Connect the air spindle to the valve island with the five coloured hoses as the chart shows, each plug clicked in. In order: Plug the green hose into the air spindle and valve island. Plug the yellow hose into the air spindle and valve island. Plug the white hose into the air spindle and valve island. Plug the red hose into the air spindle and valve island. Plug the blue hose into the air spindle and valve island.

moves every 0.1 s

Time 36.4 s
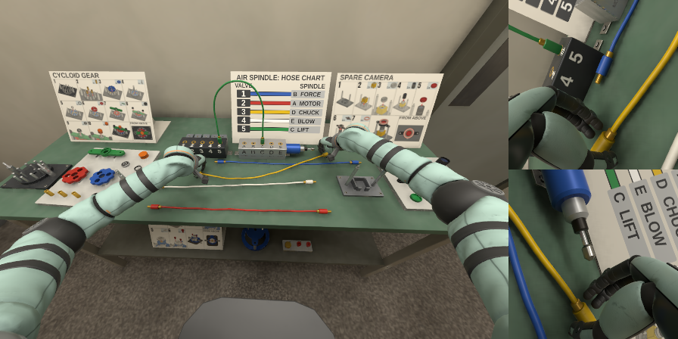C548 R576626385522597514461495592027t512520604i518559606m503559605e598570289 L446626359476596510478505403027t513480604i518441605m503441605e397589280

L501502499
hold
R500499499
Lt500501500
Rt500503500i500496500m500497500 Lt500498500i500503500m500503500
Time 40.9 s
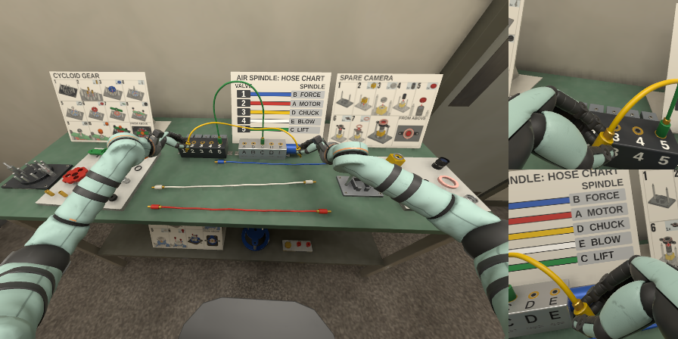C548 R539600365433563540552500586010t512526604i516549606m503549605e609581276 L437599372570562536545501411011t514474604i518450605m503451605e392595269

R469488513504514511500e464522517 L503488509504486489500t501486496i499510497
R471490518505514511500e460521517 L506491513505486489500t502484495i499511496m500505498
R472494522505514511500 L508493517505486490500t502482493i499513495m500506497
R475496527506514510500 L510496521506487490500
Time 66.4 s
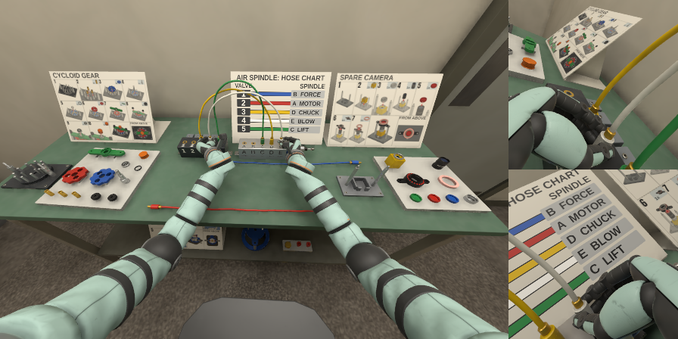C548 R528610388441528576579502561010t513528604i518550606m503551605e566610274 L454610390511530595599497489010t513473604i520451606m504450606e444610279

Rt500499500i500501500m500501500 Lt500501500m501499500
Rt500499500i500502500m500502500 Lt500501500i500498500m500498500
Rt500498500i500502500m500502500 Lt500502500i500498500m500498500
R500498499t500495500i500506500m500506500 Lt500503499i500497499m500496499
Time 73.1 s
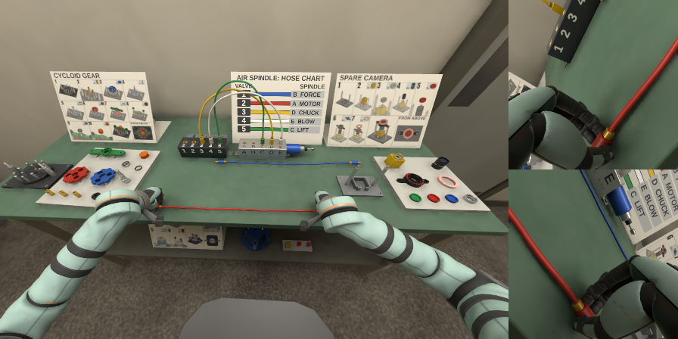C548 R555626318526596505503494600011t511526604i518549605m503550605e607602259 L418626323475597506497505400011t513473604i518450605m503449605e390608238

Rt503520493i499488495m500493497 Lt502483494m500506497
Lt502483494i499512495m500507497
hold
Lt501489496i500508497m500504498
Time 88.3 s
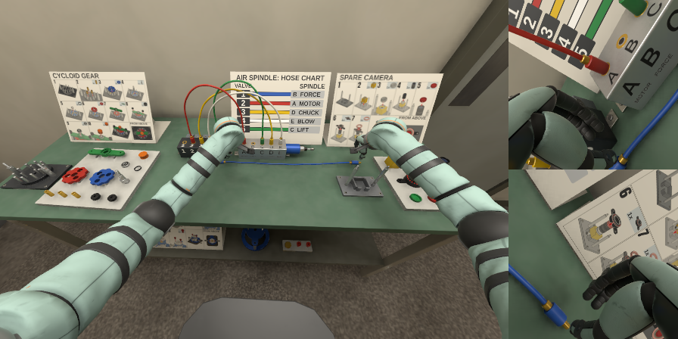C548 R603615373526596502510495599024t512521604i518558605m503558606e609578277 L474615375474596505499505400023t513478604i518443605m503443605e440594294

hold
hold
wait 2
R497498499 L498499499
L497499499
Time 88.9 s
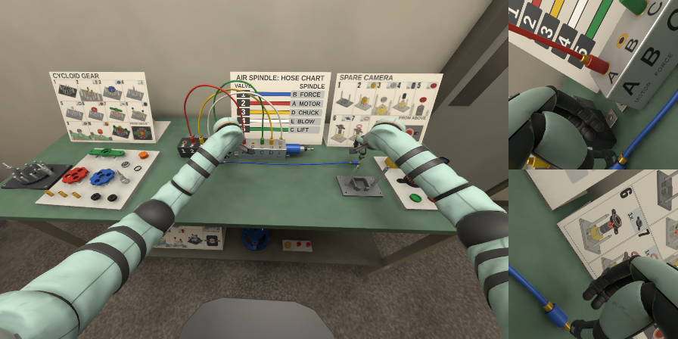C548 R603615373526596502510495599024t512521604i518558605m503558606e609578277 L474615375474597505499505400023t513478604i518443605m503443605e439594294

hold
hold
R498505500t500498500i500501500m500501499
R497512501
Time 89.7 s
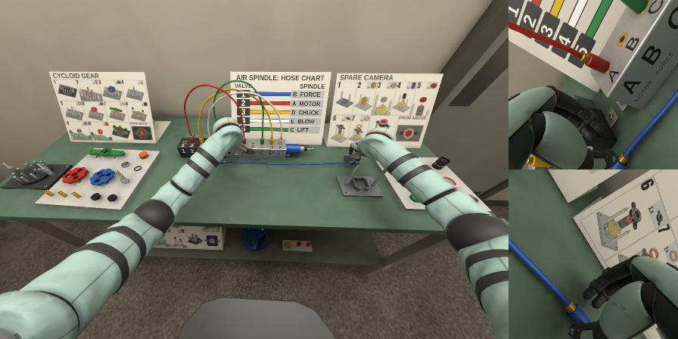C548 R602624374526596502510495599027t512519604i518558605m503559605e607581277 L473615375474597505499505400023t513478604i518443605m503443605e439594294

R499506499
R499504499
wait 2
Rt501500500
hold
Rt501502500i500498500m501497500
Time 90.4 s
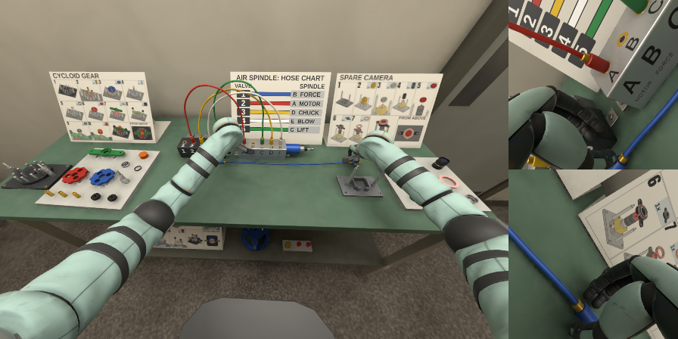C548 R602626374526596502510495599027t512520604i518558605m503559605e606582277 L473615376474597505499505400023t513478604i518443605m503443605e439594294

Rt500504500i500496500m501495500
Rt500504500m500495500
Rt500504500i500496500m500495500
Rt500504500i500496500m500495500
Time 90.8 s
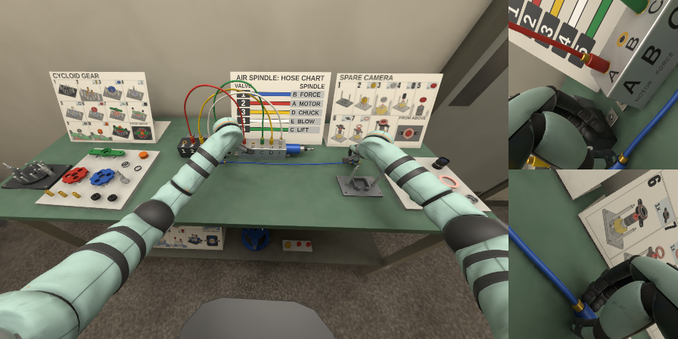C548 R602626374526596502510495599018t513523604i518554605m503553605e606582277 L473615376475597505499505400023t513478604i518443605m503443605e439594294

Ri500496500m500495500
Rt500501500i500496500m500497500
Rt500498500i500496500m500500499
Ri500496500
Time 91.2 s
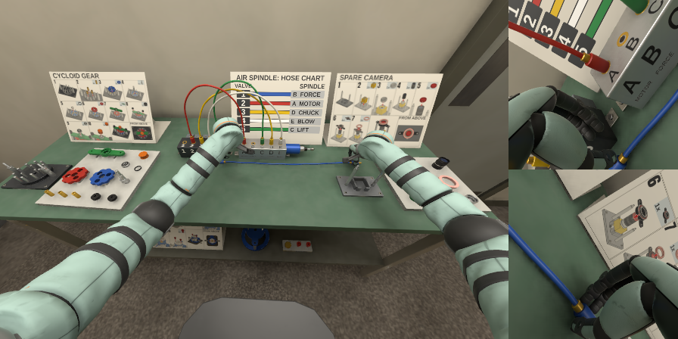C548 R602626374526596502510495599015t513523604i518550605m504551605e606582277 L473615376475597505499505400023t513478604i518443605m503443605e439594294

Rt500504499i499499499m500498499
Rt501513497i499496498m500495499
Rt502519494i499492496m500493498
Rt502519494i500489496
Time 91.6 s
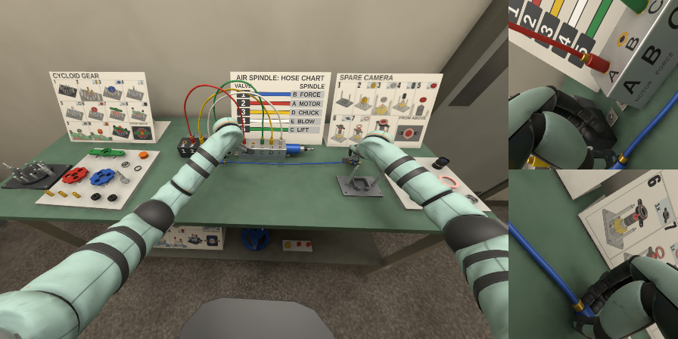C548 R602626374526596502510495599011t513526604i517549605m503550605e606582277 L473615375474597505499505400023t513478604i518443605m503443605e439594294

Rm500493497
hold
hold
R500494499m501493497
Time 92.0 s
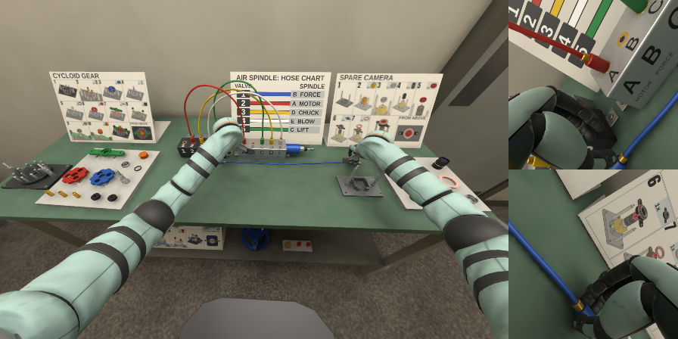C548 R602626374526596502510495599011t513526604i519549605m503549605e606582277 L473615376475597505499505400023t513478604i518443605m503443605e439594294

R501489500
R505485501
R509484502
R512487502
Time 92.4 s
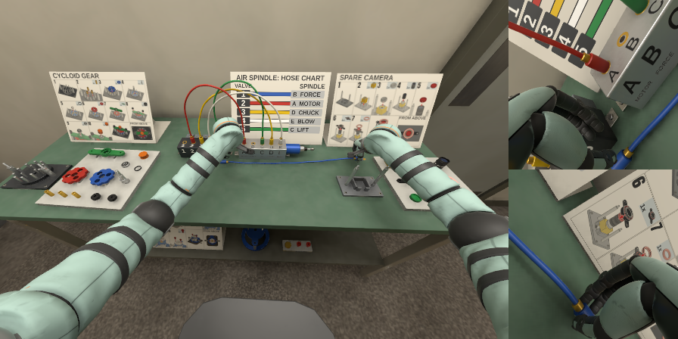C548 R605621375526596502510495599011t513526604i519549605m504549605e607580278 L473615375475597505499505400023t513478604i518443605m503443605e439594294

R513490502
R511493501
R508495501
hold
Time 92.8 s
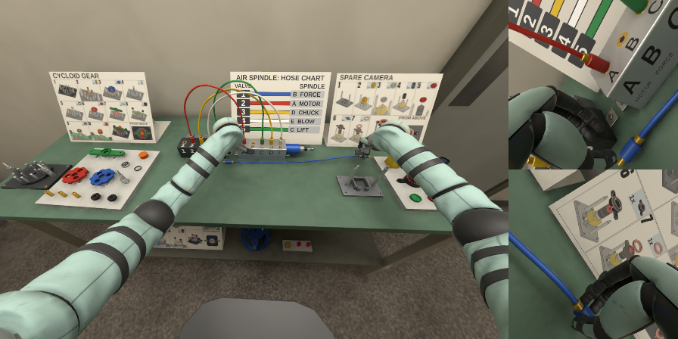C548 R610619376526596502510495599011t513526604i519549605m504549605e608578278 L473615375474597505499505400023t513478604i518443605m503443605e439594294

R500497499
hold
hold
L500502496t500503500i500497500m500497500
L501505494t500508500i500492500m500492500
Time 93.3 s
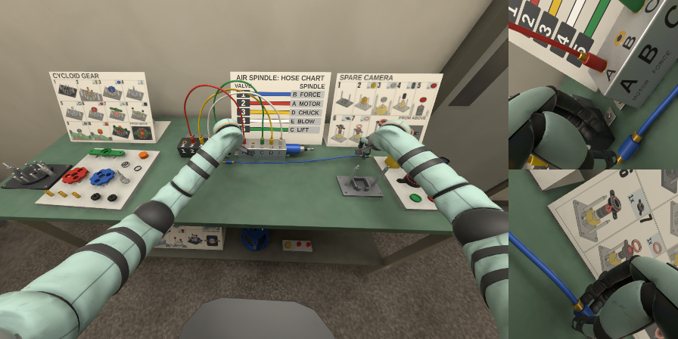C548 R610619376526596502510495599011t513526604i519549605m504549605e608578278 L474616375474597505499505400026t513480604i518441605m503441605e439595293

L500507494500499501500
L500509495
L500510496
L499510497
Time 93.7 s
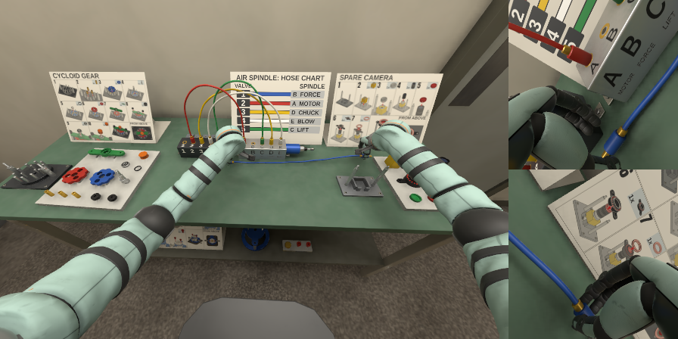C548 R610619376526596502510495599011t513526604i519549605m504549605e608578278 L474621373473596505500505400038t513486604i518435605m503435605e439597292

L499510498e498500501
L499510499500499499500e498499501
L499509499
L499506498500500500500
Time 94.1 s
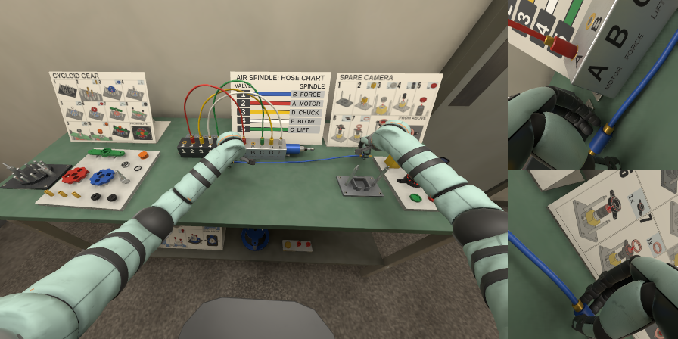C548 R610619376526596502510495599011t513526604i519549605m504549605e608578278 L474626373474596504501505400039t513486604i518435605m503435605e438598291

L499503498
hold
hold
L499499499500499500500t500495500i500505500m500505500
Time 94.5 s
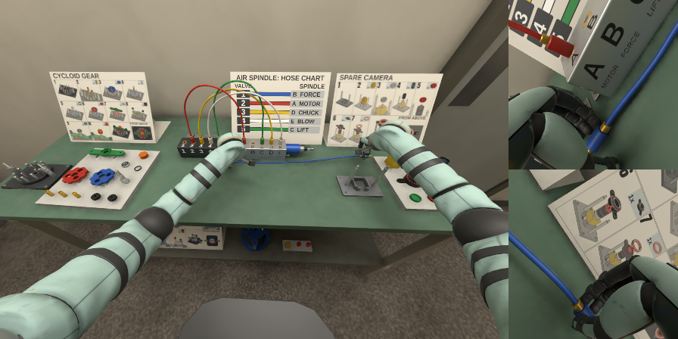C548 R610619376526596502510495599011t513526604i519549605m504549605e608578278 L474626373474596504500504400038t513486604i518435605m503435605e438598291

L499499499500498500500
L499499500500497500500i500505500m500505500
L499499500500497500500t500496500i500505500m500505500
L499499499500497500500i500505500m500505500
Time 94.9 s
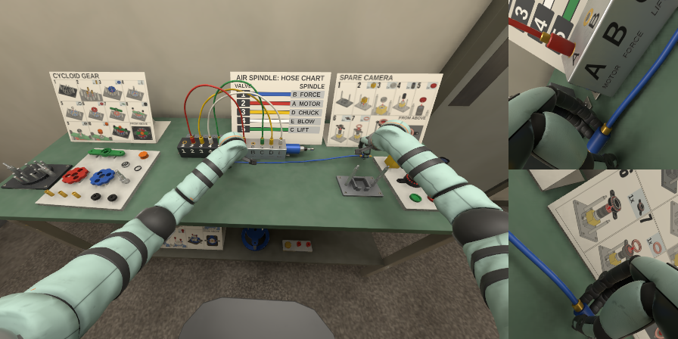C548 R610619376526596502510495599011t513526604i519549605m504549605e608578278 L474626373473596503505504400027t512481604i517441605m503442605e440598292

Lt501496500i500505500m500505500
Ri498490496m500492496 L499499499500498499500i500506500m500505500
L499499499500497500500t500496500i500506500m500505500
Li500506500m500505500
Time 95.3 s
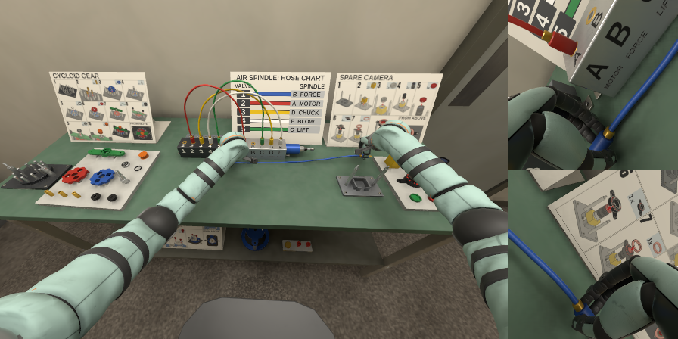C548 R610619376526596502510495599010t513526604i517549605m503549605e608578278 L474626373473596502508504400018t513477604i517447606m503448605e441598292

Lt500496501i500507500m500505500
Lt500496500i500507499m500505500
Lt501500500i500508499m500501500
Lt500495499i500505499m501502499
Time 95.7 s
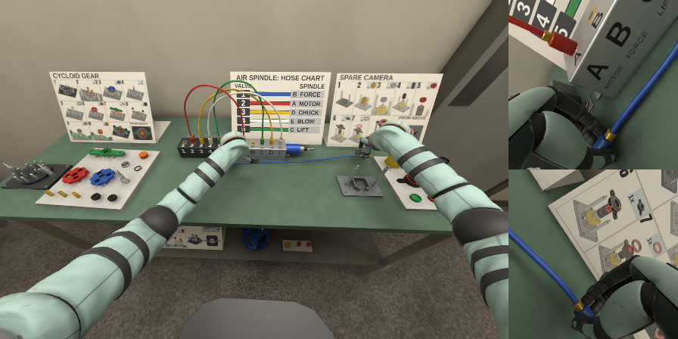C548 R610619376526596502510495599010t513526604i517549605m503549605e608578278 L474626373473596502508504400013t513477605i517452606m503451606e441598292

Lt501487496i500508497m501504498
Lt502480493i499511495m501506497
Lt502479493i499513494m500507497
Li499514494
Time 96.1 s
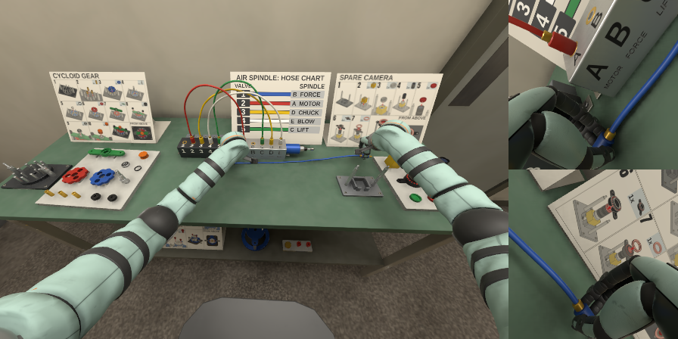C548 R610619376526596502510495599010t513526604i517549605m503549605e608578278 L474626373473596502508504400010t512474604i517452606m504452605e441598292

hold
R499497498500500501500 L498498499500500499500
R499494496499500504500 L498495497499500496500
R500490494498500507500 L497490494498500492500t502483495i500512496m500505498
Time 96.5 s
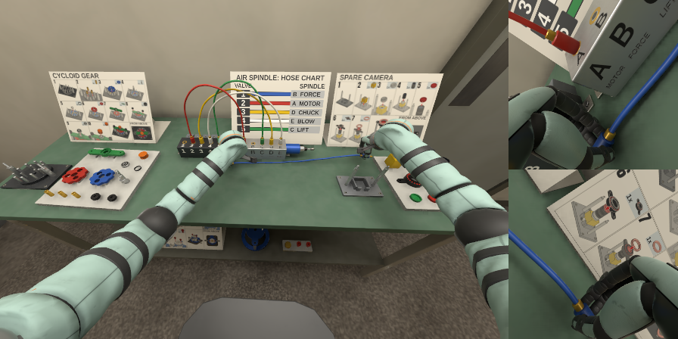C548 R610618375522598501510497599010t513526604i517549605m503549605e608577278 L474625372477597501509503400010t512475604i517452606m503452605e441598291

R501486491498500511500 L497485491497500488500t502486496i500510497
R501484488497500514500 L497482489496501486500t502485495i500511496
R499484487496500516500 L498479489496501484500t502483494i500512495
R499485486497501517500t500517494 L498478490495501483500t502481493i499513494m501506497
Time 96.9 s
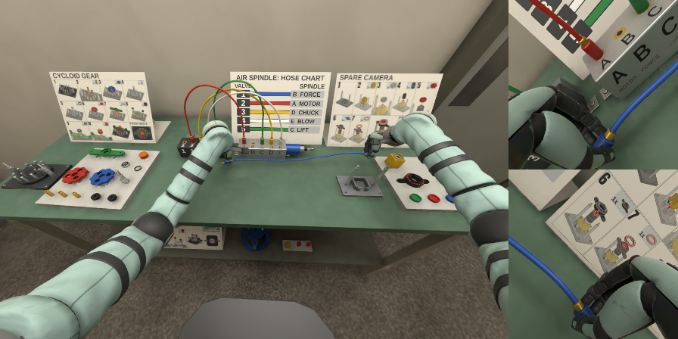C548 R610612370500600496510504599010t513526604i517549605m503549605e612575276 L474617368500600495507495400010t513475604i518452606m503452605e438600289

R496486485499502517500 L498479492496500482500t502480493i499514494
R494487484501503518500e512498488 L499479493497499482500e495501499
R491487485503505517500 L499480493499499483500t501483495i500512496
R489486486506506516500 L499480493502498484500t501485495i499511496m500505498
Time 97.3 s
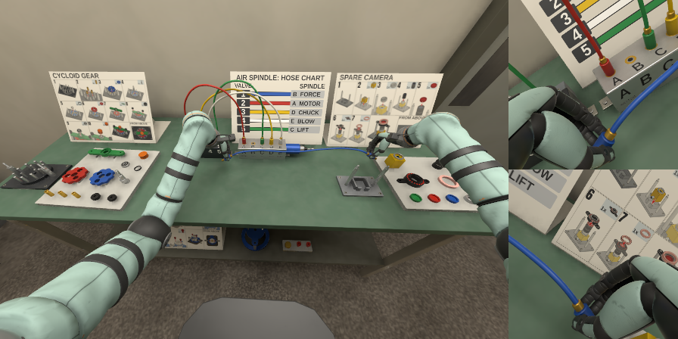C548 R606607364475597500516504599010t513526604i517549605m503549605e617574269 L475609365526596493506491401010t513475605i518452606m504452605e436602288

R487487487508507515500 L498482494504496484500t501486496i499510496
R486488489508508515500 L498485495504495484500
R485487491508508514500 L498486496504495485500
R483486493509510513500 L498486497504494487500
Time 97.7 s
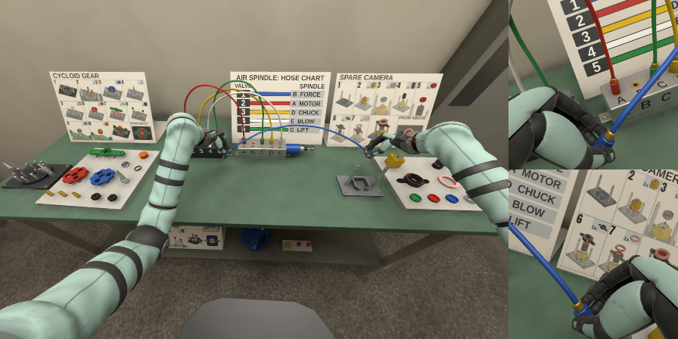C548 R600601361456588517528496596010t513526604i517549605m503549605e622578260 L475602364548588501512495401011t513475605i518452606m503452605e435606284

R482485495510511511500 L498486498505492488500
R482485496510512509500 L497485498505491489500e494506493
R481485496509513508500 L497484497505492490500e489503495
R480485496509514508500 L498485497505492491500e494504495
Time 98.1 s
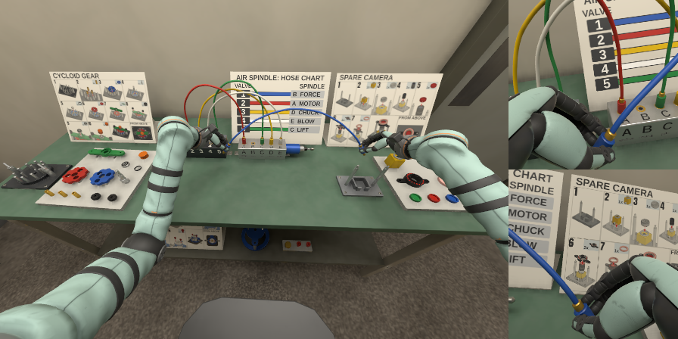C548 R592595360450578538547487587010t513526604i517549605m503549605e623582254 L475595364560578515524500403011t513475605i518452606m503452605e433608281

R480485497509514508500 L499485498504491491500
R480485497508514508500 L500485497504491490500
R479486497508514508500 L501486496504491491500e500505494
R478487497507515507500 L501488495504490491500e495503495
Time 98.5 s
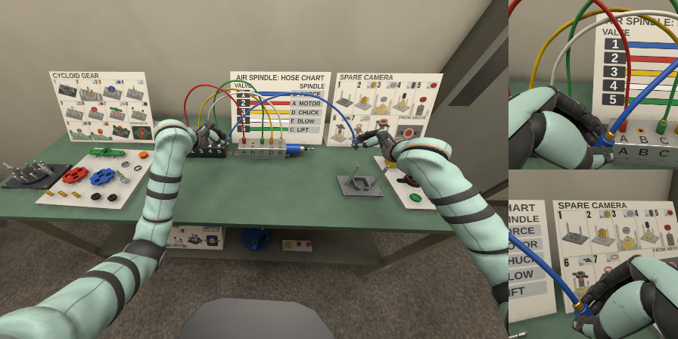C548 R583589360452566558567484573010t513526604i517549605m503549605e618591254 L475589363567568529538501408011t513475605i518452606m503452605e433610279

R477488498507516507500t499517494 L502489495503490491500e499504494
R477489498507516507500 L503490494503490491500e501504495
R478490498506516507500 L504490494503490492500e498503496
R478491498505516506500 L505490494503490492500e498501498
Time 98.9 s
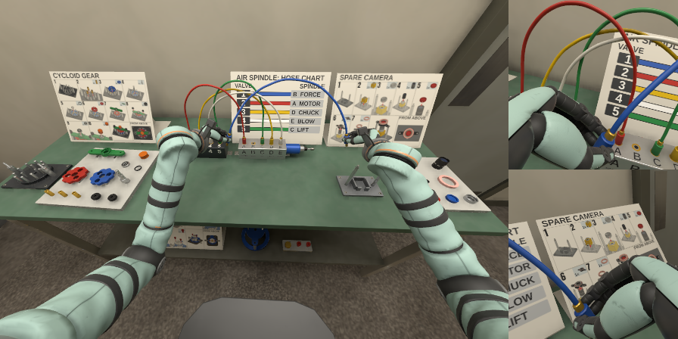C548 R574584360462554575584487552010t512526604i517549605m503549605e605603259 L477585362570557543552499415011t512475605i518452606m503452605e433612276

R478490496505516506500 L506490494503490492500t502485495e499500499
R478489495505517506500 L506489494503491492500e500500500
R479489494505517506500 L507489494503491493500e501500501
R479491493505516506500 L508491493504490493500e501500501
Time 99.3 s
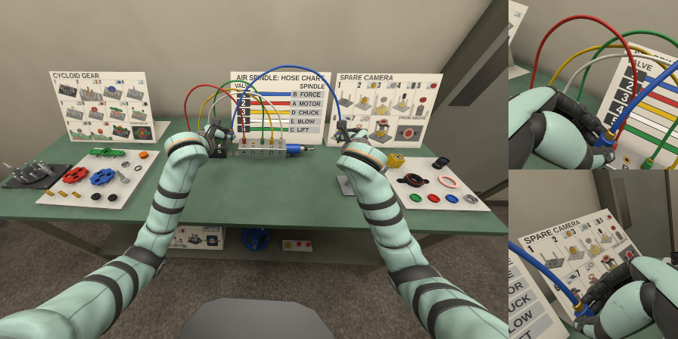C548 R566579358478545587596492529010t511526604i517549605m503549605e587610266 L481581360569547555564496423010t513475604i518452606m503452605e433612276

R481494492506516505500 L509494493505490493500e500502498
R483499491507516505500 L509498492506491493500e503505493
R486504490508513504500 L507504492507493494500
R490508490509509503500 L506507492509495495500
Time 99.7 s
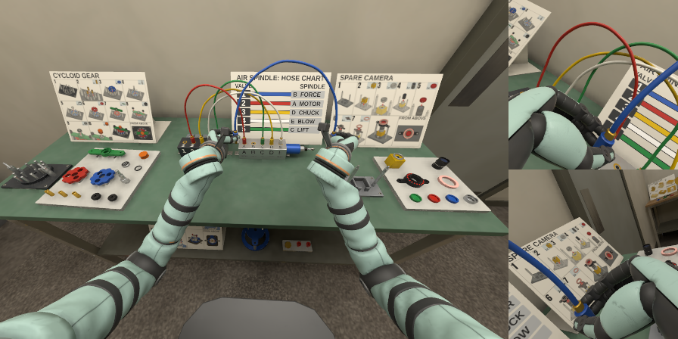C548 R560580354494533594600498507010t511526604i517549605m503549605e573614267 L484581357565534568573497432010t513475604i518452606m503452605e434615273

R495510492509505502500 L504508493509497497500
R498509495507503501500e498508488 L502508495507499499500
R499505497e496505493 L501505497504500499500
R499501498501500500500
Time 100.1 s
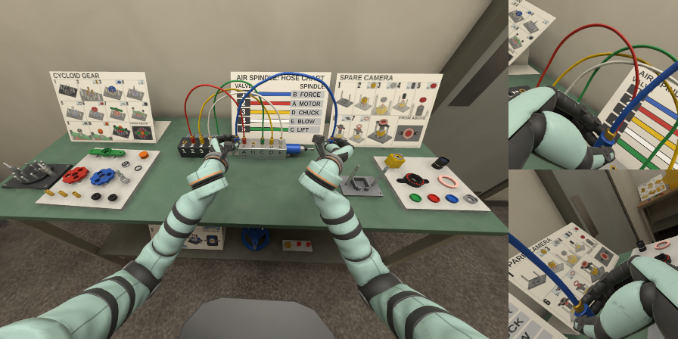C548 R560583353498525597600499503010t511526604i517549605m503549605e571618262 L485584356564526572574501433010t513475604i518452606m503452605e432618268

hold
hold
Rt502517494
hold
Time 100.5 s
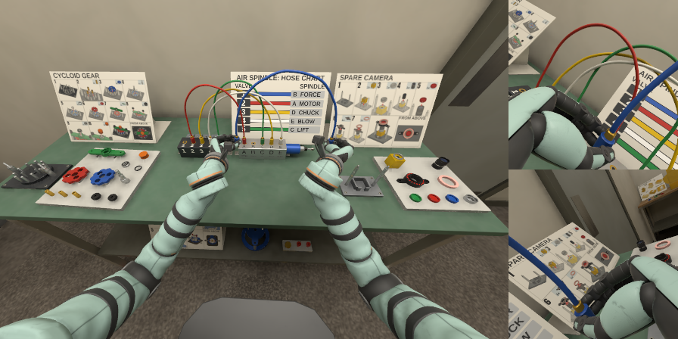C548 R560583353497525597600499503010t511526604i517549605m503549605e571618262 L485584356564526572574501433010t513475604i518452606m503452605e432618268

hold
R501499499 L501498498
hold
R500498499
hold
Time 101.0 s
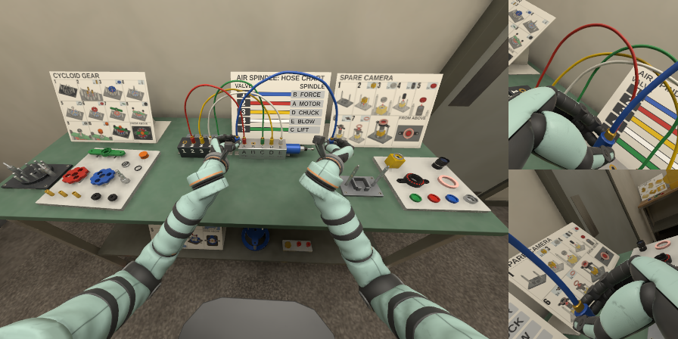C548 R560583353497525597600499503010t512526604i517549605m503549605e572618262 L485584356564526572574501433010t513475604i518452606m503452605e432618268

hold
B500503500
B500512500
B499525500
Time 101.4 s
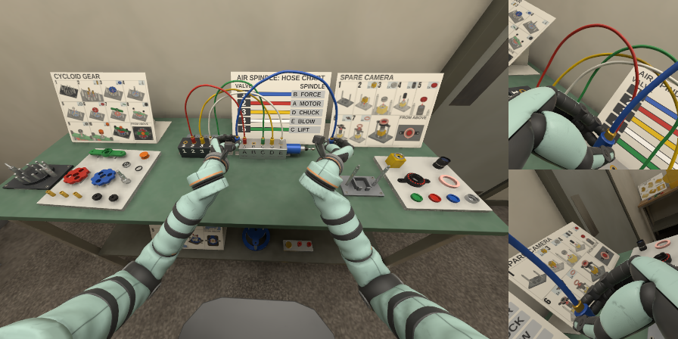C548 R559583353497525597600499503010t512526604i517549605m503549605e570618262 L485584356564527572574501433010t513475604i518452606m503452605e430618268

B499537500
L492499499 B499547500
L495499500500500500500 B498555501
B498560501
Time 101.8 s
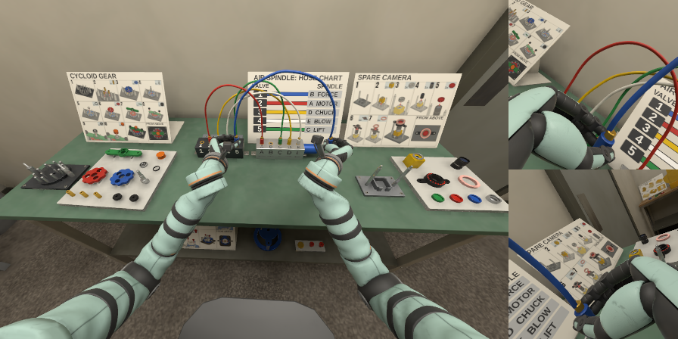C548 R559583353497525597600499503010t512526604i517549605m503549605e571618262 L484584356564527572574501433010t513475604i518452606m503452605e432618267

B498561500
Lt503485496 B498560500
B498556501
B498548500
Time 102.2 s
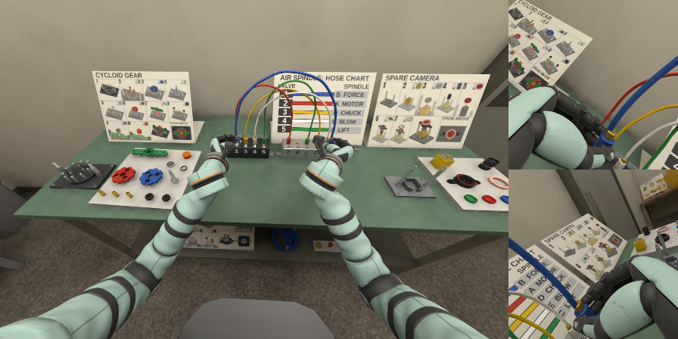C548 R560583353497525597600499503010t512526604i517549605m503549605e572618262 L485584356564527572574501433010t513475605i518452606m503452605e433618268

B499539500
B499528500
B500515500
L504498498
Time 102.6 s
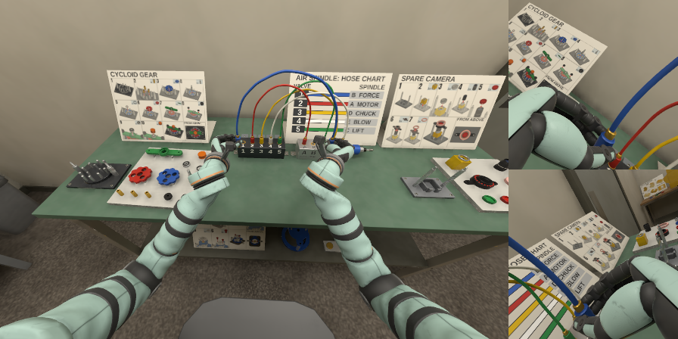C548 R561583353498525597600498503010t512526604i517549605m503549605e574618262 L486584356564526572574501433010t514475605i518452606m503452605e435618268

hold
hold
hold
hold
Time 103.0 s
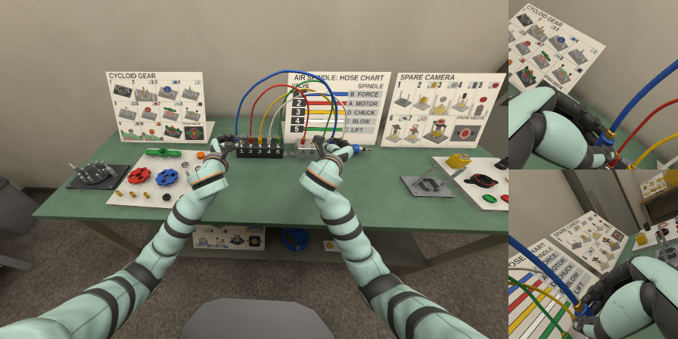C548 R560583353497525597600499503010t512526604i517549605m503549605e571618262 L485584356564527572574501433010t514475605i518452606m503452605e432618268

hold
hold
hold
hold
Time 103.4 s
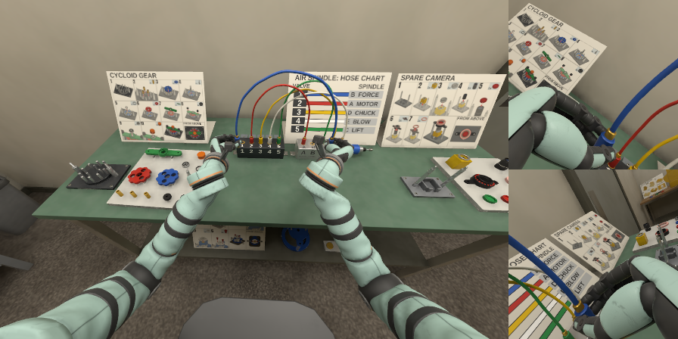C548 R560583353497525597600499503010t512526604i517549605m503549605e572618262 L485584356564527572574501433010t514475605i518452606m503452605e432618268

hold
R499501508499500500500 L499501508499500500500
R500505519497500501500 L499505519496500500500
R500508528492500502500 L499509528492500500500t501484495
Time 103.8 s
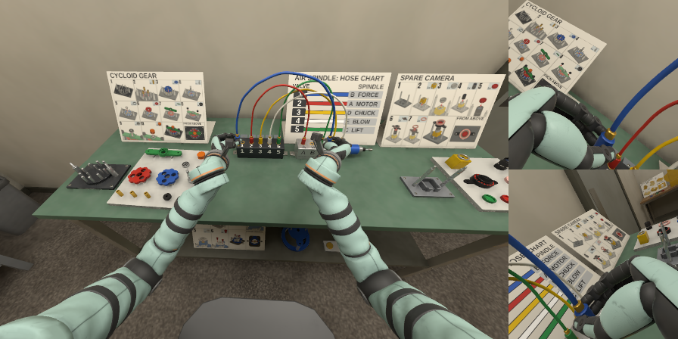C548 R560584357497527596600500503010t512526604i517549605m503549605e571616265 L485585361564529571574499433010t514475605i518452606m503452605e433617270

R500510533489500502500e492485525 L500510534490500501500t501482494i499511496e505484524
R500512537492500502500e497482525 L500511538492500501500t502480493i499513495m501506497e502481526
R501513539e499482523 L499512539t502479492e501482523
R501513535503500501500t503517494i500491497e503484518 L499513535502500500500e498486517
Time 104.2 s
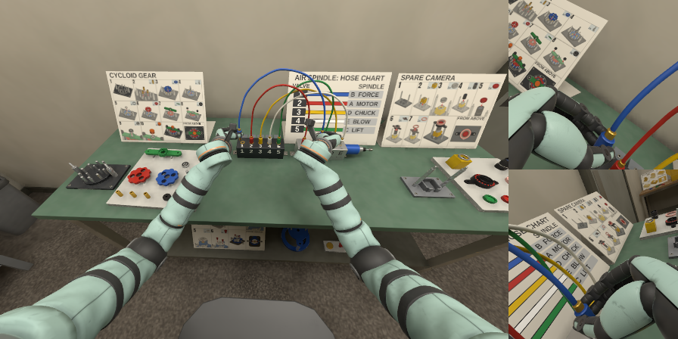C548 R560591373497537593600502502010t512526604i517549605m503549605e568609274 L485591377564537567574493433010t513474605i518452606m504452605e434609280

R501512531508499502500e501489513 L499513531507500500500t502480493
R502511525508499502500e495493508 L500512525508500500500
R501511518506500501500 L500510518506500500500
R500509510 L499509510
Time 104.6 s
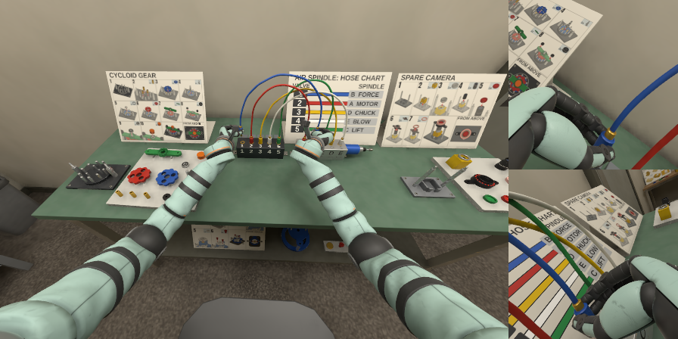C548 R560596386496528596600504503010t513527604i517550605m503549605e567606279 L485597389564530570574499433010t513474604i519452606m504451605e434606284

R500507504 L499507505502500500500
R500502501 L500503502t502486496i498510496m499505498
L501499499500500500500
L500498498m500505498
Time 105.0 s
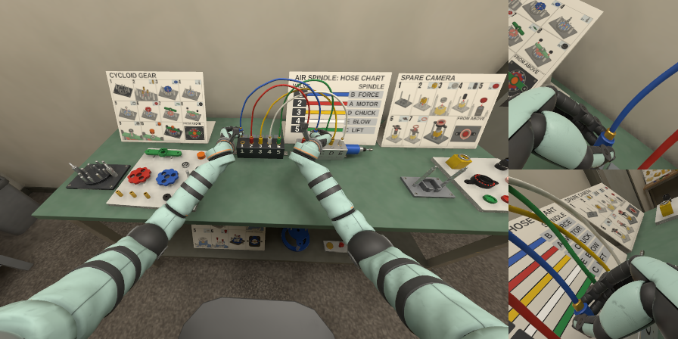C548 R560599387496527596600504503010t513527604i517550605m503549605e567605279 L485600391564529571574500433010t513474605i518451606m503451605e435606284

Rt500516494i500490496 Lt502485495
hold
hold
R499497501501499497500
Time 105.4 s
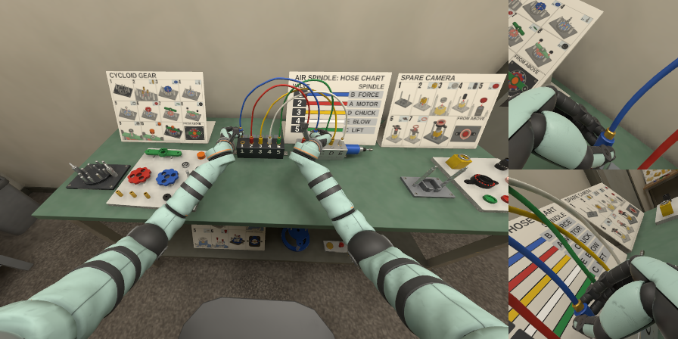C548 R560599387496527596600504503010t512526604i518549605m503549605e567605279 L485600391564529571574500433010t513474605i517451606m504452605e435606284

R499495503501499495500
R499495501501500497500
hold
hold
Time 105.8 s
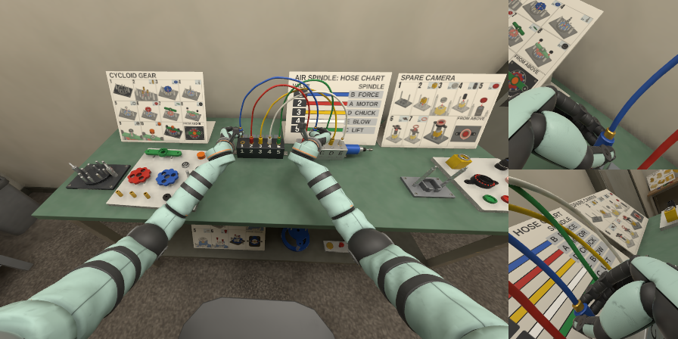C548 R560598388497526596600499503010t512526604i518549605m503549605e567604280 L485600391564529571574500433010t513474605i517451606m504452605e435606284

hold
R501503497500500501500 L501502498501500501500
R503507496499500502500 L502507498502500502500
R503509496499500502500 L502508498503500502500
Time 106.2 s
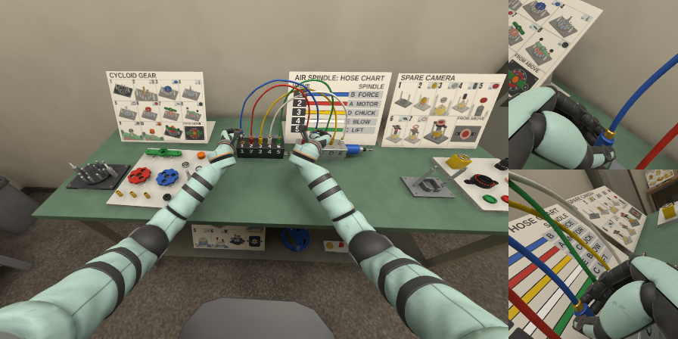C548 R560600387496527596600501504010t512526604i518549605m503549605e567605279 L485602391564529571574502433010t514474605i517451606m504452605e435606283

R502510497499500502500 L502508498503500501500
R500509498499500502500 L501508499t500485495
R500507499 L500506499
R500506499 L499505499500500501500
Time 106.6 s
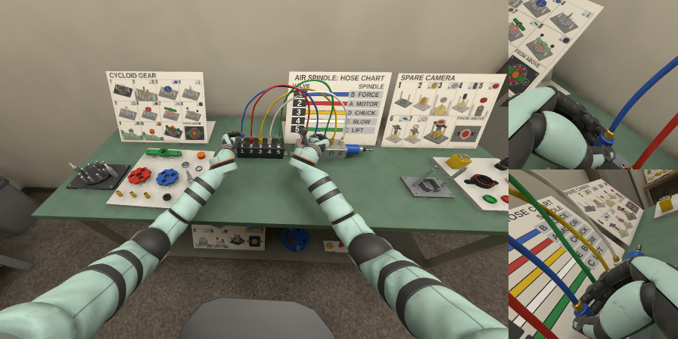C548 R561605387496528596600503503010t512526604i518549605m503549605e567606278 L486606391563528572574504433010t513474605i517451606m504452605e436608282

R500505499 L499504499
R500503499 L500503498
R500502499 L500502498
R500502499
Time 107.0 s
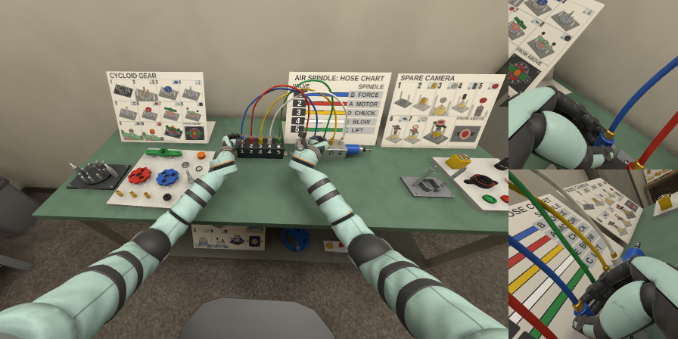C548 R561607387496528596600503503010t512526604i518549605m503549605e567607278 L486608391563529572574505433010t513474604i517451606m504451605e436608282

Lt501484495i500511496
Lt501482493i500512495m500506497
Lt502480493i500514495m500507497
Rt502520493i499489496m500490495 L500500500t502477491i499516493m500508496
